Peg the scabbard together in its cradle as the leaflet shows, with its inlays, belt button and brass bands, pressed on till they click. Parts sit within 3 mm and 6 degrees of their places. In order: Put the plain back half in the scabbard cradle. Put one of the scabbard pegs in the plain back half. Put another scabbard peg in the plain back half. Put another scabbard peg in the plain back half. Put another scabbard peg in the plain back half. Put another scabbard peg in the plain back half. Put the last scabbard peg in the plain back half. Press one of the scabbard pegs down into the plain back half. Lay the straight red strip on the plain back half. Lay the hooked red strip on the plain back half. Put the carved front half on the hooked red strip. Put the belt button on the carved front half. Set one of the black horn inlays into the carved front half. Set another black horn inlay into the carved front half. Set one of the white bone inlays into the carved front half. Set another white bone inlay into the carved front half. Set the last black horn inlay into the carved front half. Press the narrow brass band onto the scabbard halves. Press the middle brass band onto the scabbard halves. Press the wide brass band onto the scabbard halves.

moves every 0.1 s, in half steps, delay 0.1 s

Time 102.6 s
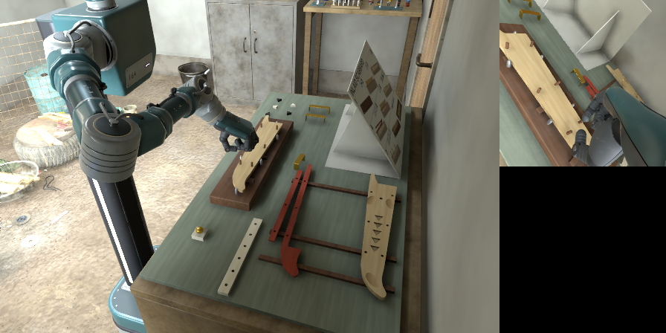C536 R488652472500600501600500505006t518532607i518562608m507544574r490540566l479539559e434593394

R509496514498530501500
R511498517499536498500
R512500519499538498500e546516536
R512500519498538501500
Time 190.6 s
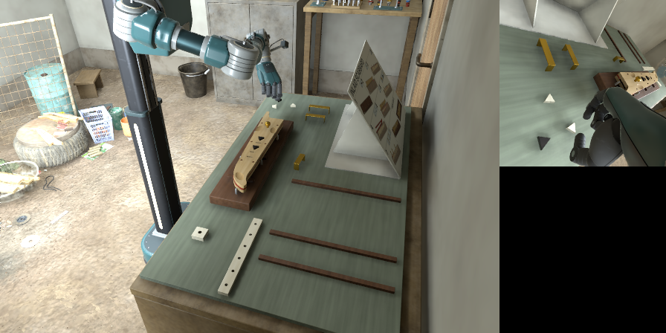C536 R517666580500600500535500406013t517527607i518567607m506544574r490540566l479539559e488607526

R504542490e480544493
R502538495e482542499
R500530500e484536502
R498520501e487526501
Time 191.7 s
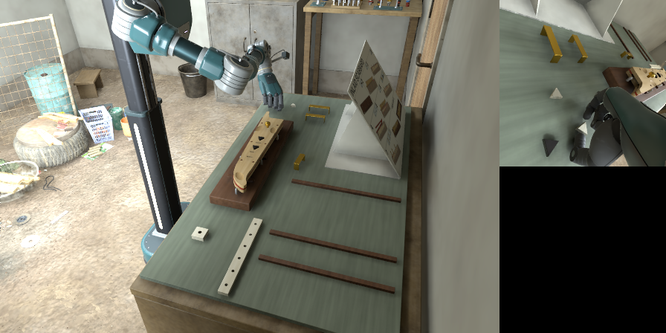C536 R518675578500600500535500406013t517527607i517566608m506544574r490540566l479539559e483617526

Ri500495500
Rt500503500i501495500
Rt500502500i500496500
Ri500497500
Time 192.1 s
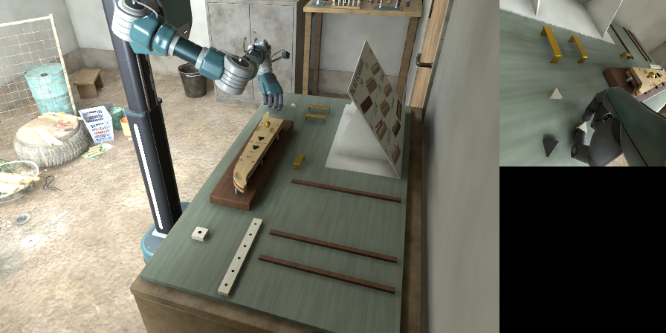C536 R518675578500600500535500406006t517532607i518562608m506544574r490540566l479539559e483617526

Rt500498499i500498499
Rt500499499m500500498r500500498l500501498
Rt501501499i501496499m501500497r500500497l500500498
Rm501500497l500500497
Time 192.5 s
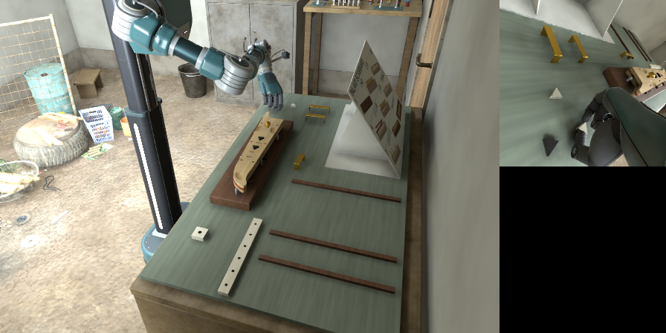C536 R518675578500600500536500407006t518531606i518560608m506544572r490540563l479539558e483617526

Rm500500497r500501498l500500498
Rt500502499m500500497r500501498
R499500503l500501499
R499498503
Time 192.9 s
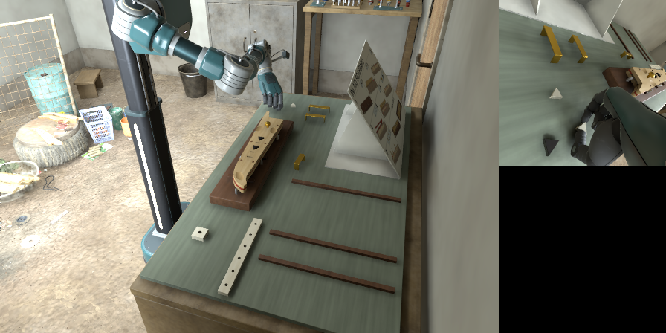C536 R518675578500600500536500407005t518532606i518560608m506544569r491541562l479539556e483617526

R497488499
R497474493500496500500e509474485
R492458471500486500500e515442457
R487448447500476500500e514412429
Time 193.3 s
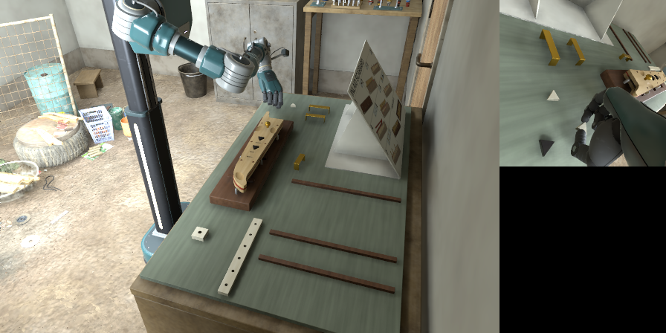C536 R518671576500600500539500408005t518532606i518560608m507544568r491541561l478540555e485611522

R484448429500468500500e501408413
R481454421500464500500e483422405
R480462420500462500500e465438398
R480468420500460500500e452446399
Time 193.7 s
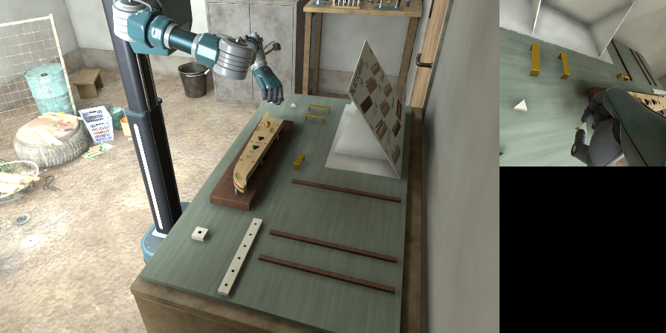C536 R515661560501600500561500421005t518532606i518560608m507544568r491541561l478540555e482595503

R483470421499462503500e442450400
R483472421499462503500e431452405
R484474422500462500500e418458406
R482478423500462500500e404470407
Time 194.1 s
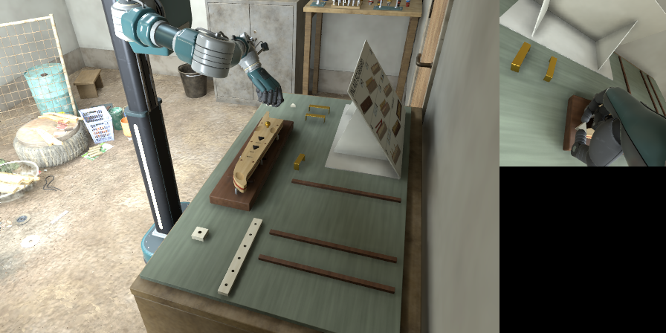C536 R511655541500600500582500443005t518532606i518560608m507544568r491541561l478540555e469585482

R482480423500462500500e394472414
R482480423500462500500e387470425
R482486423500462500500e381468432
R484486422502462499500t499501500i500497498r499500499
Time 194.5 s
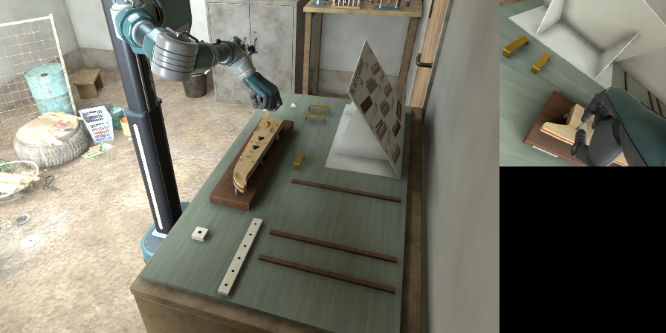C536 R508652527500600500593500464005t518532606i518560608m507544568r491541561l478540555e446579466

R484490422502462499500
R482494423500462500500
R484498422500462500500
R484502422500462500500
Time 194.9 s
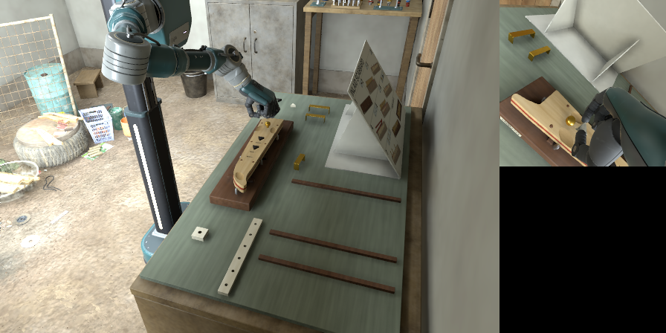C536 R504650510499600500600501491005t518532607i518560608m507544568r490541561l478540555e422576459

R484512422500462500500e415492494
R483524427499464498500e432502497
R489536446499472498500e461512499
R493540466499482498500e480516499
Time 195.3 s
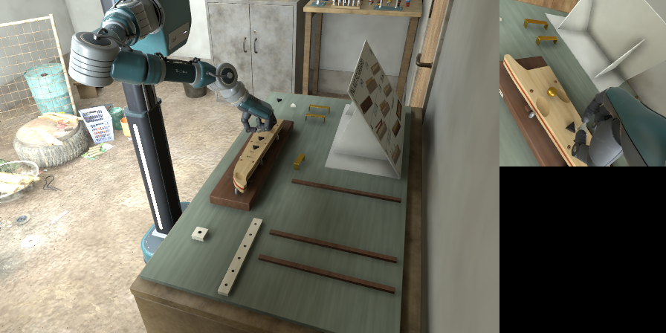C536 R502655495500600500599500515005t517532607i518560608m507544568r490541561l478540555e409576458

R497528486
hold
hold
hold
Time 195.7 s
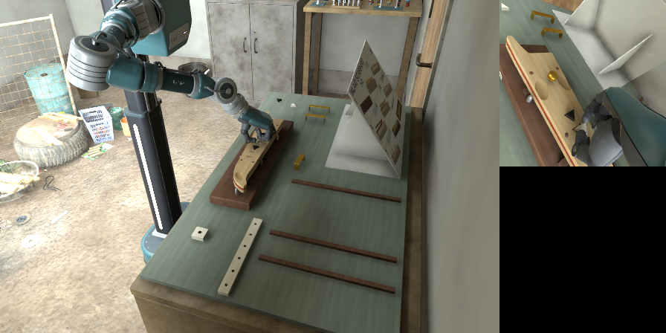C536 R501659493500600500598500519005t517532607i518560608m507544568r490541561l478540555e408578458

hold
hold
R500498506
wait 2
R499498503500498500500
